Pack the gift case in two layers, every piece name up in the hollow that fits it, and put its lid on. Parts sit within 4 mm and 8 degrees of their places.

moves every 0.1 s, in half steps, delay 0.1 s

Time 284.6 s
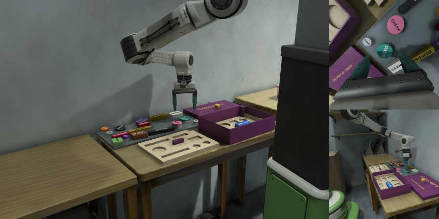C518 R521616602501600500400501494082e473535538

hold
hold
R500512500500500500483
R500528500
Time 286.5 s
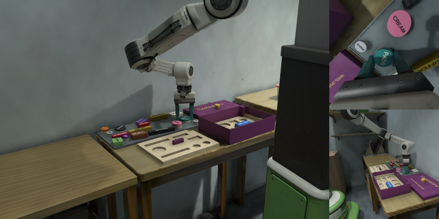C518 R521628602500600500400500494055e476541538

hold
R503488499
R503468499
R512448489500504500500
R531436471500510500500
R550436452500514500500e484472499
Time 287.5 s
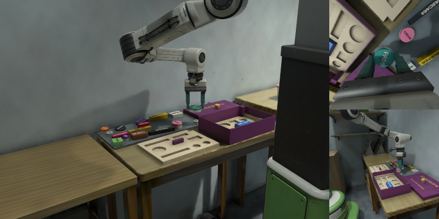C518 R534610589500600500400500507055e472534538

R573484434500518500500
R562500443500514500500
R540518463
R519524481500502500500
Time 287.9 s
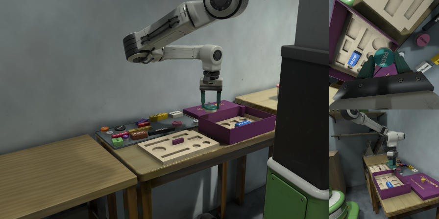C518 R549607576500600500402500520055e475535541

hold
R503502499
R500500500498500499500
hold
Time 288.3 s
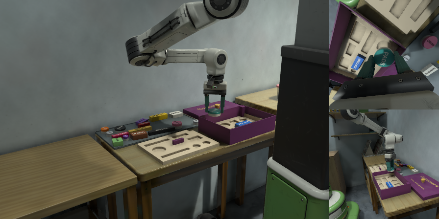C518 R552610573500600500402500520055e476538541

hold
R500518500
R500538500
R500556500
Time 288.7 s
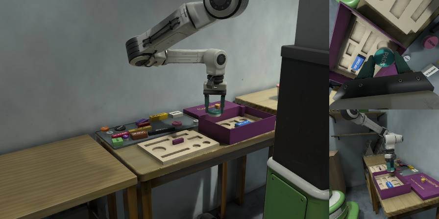C518 R552611573500600500402500520055e477539541

R500560500
R500554500
R500540500e507512498
R501528498
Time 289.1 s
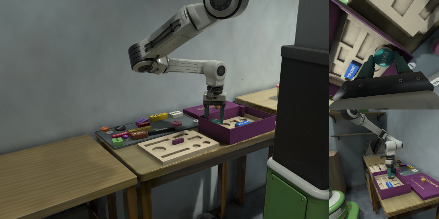C518 R552623573500600499402500520055e479544539

R500518500
R500510500
hold
hold
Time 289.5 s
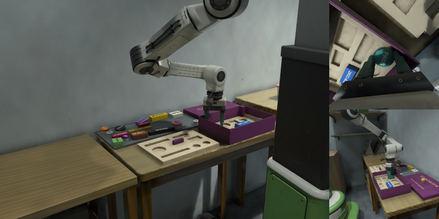C518 R552628573500600499402500520055e480545539

hold
R500498500500500500506
hold
hold
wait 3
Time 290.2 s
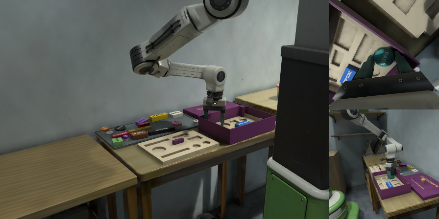C518 R552628573500600499402500520061e480545539

R500488500
R500466500
R500442500
R500420500
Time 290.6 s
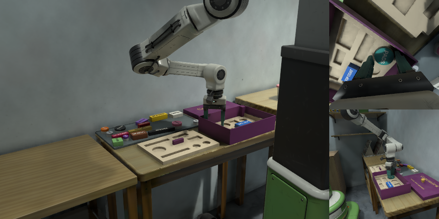C518 R552625573500600500402500520061e479544539

R485418501498496499500
R460430505498490499500e465456486
R433452511500482500500e455460464
R411474514500474500500e452468441
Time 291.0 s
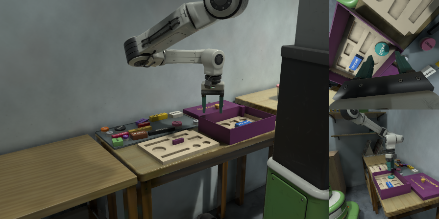C518 R546607574501600499401501516061e471534536

R398492514500468500500e456476430
R393502516500468500500
R393510516500468500500
R393512516500468500500
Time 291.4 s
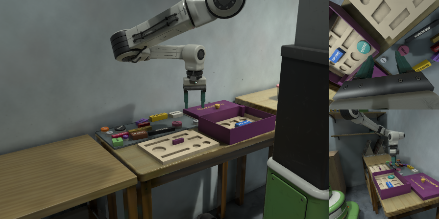C518 R527606577501600499400501496061e465531525

R393512516500468500500
R393510516499468502500e485490457
R393512516499468502500e488490466
R394512514500468500500e491494470
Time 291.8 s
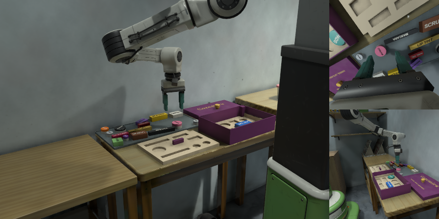C518 R505608580501600499404501473061e461530513

R396514515502470501500
R397516516501470503500
R413522513499476502500
R440528509500488500500
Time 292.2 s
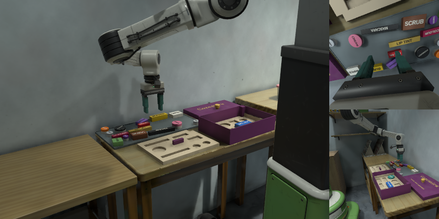C518 R482611584501600500413500451061e460529508

R466524505
hold
hold
hold
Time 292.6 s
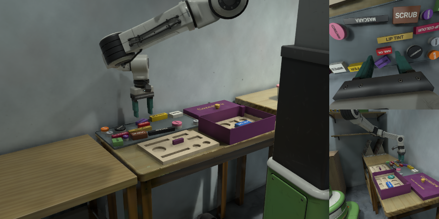C518 R473616585501600499415501447061e460532508

hold
R500514500
R500528500
R500542500e508516507
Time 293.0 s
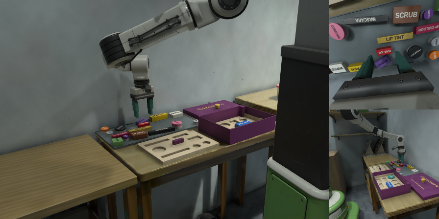C518 R473617585501600500415500447061e461532508

R500546500
R500540500
R500530500502498501500
R500514500
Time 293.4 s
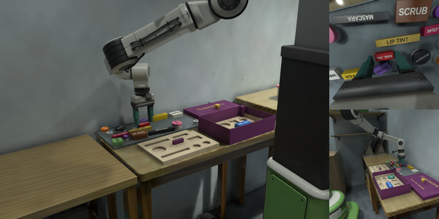C518 R473627585501600500415500447061e463537509

hold
hold
R500500500499500502490
hold
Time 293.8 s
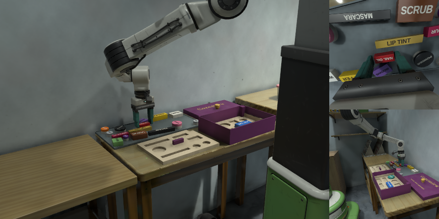C518 R473628585500600500416500446061e463537509

hold
R500498500
R500494500
R502476501501500498500
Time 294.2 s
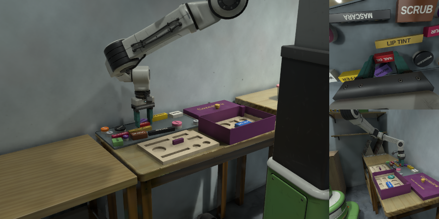C518 R473628585500600500416500446053e463537509

R507458498501500498497
R527444495501500498500
R552442490e486472491
R577450486e490478499
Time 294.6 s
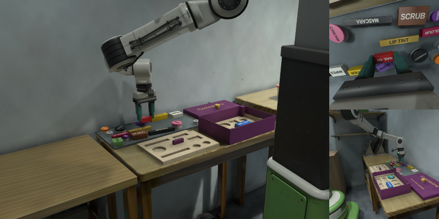C518 R479617584501600501416501446053e461533507

R593464481e497492503
R603478478e504506508
R605486477e509512516
R607490478e513518524
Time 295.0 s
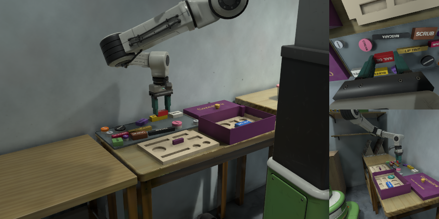C518 R497612580501600501416501446053e461532508

R606492479e515522530
R605494479
R605492477
R605492477
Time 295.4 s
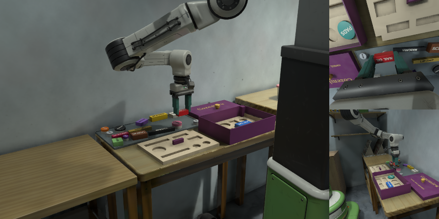C518 R522610575501600501416501446053e465538516

R606492479
R606492479e541532559
R605492479
R605492479497498501500
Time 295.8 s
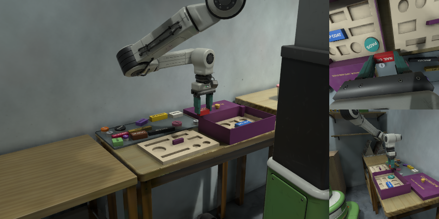C518 R542609571501600501416501446053e471544524

R605492479
R607492478500500500500
R605494477
R605496479e581536553
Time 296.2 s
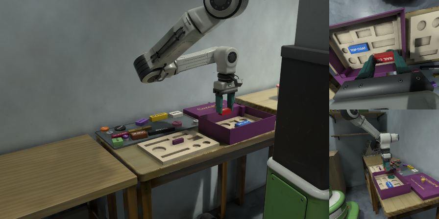C518 R564607566500600500416500445053e484553536

R598500481e581530547
R575512484e564526528
R548520489
R523514495
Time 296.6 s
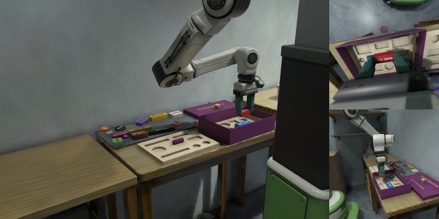C518 R582609562500600500416500445053e501560545

hold
R500500500
hold
hold
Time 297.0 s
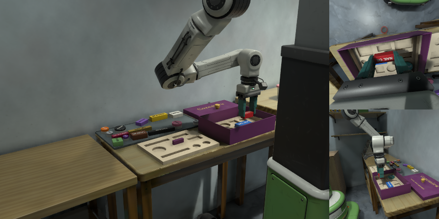C518 R584610562500600500416500445053e503561546

hold
R501518498
R501538498
R501554498
R500560500
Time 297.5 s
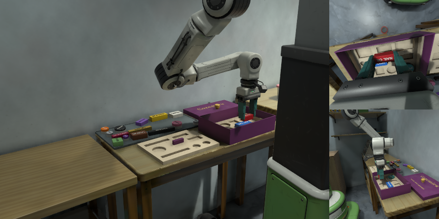C518 R584614562500600500416500446053e503562544

R500554500
R500540500e500504494
R500528500e499502497
R500518500e499502497
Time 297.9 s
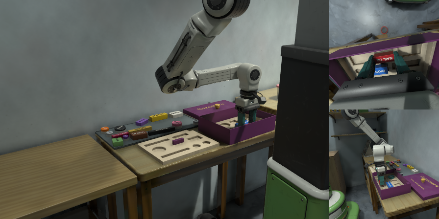C518 R584625562500600500416500446053e503564541

R501510498
hold
hold
hold
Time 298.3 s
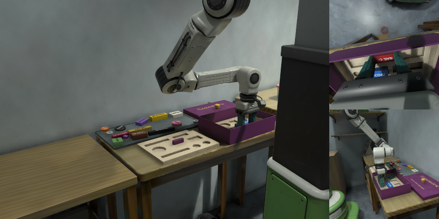C518 R584628562501600500416500446053e504565541

R500498500500500500516
hold
hold
hold
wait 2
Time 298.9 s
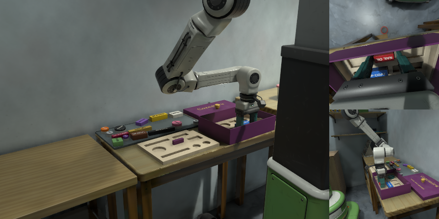C518 R584628562501600500416500446069e504565541

R500488500
R499464502
R490446509
R473436523502500501500
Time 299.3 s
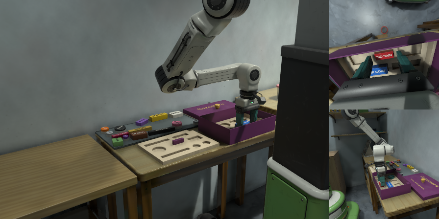C518 R584623562501600500416500446069e503564542

R450442540506500502500e461462514
R430454556505500504500
R418470567507500504500
R412484571507500504500
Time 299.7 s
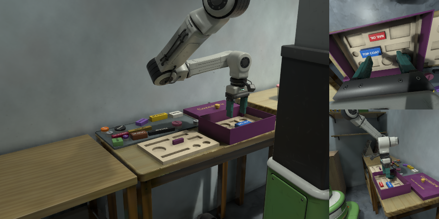C518 R572612572499600503416501446069e496557544

R410494573507500504500e450458491
R410498573506500506500
R411500573506500506500
R411502573507500504500
